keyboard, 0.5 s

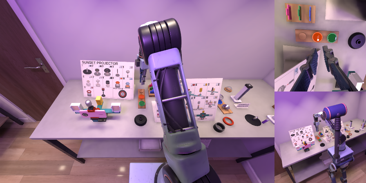R 35 501 592, -3 100 -6, 33 -4 -94, 17. Base. Head 0 46. Camera 695, 0 72 70, 100 0 0

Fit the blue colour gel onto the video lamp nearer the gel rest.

> d87 f58 w35 i2 e15 l2
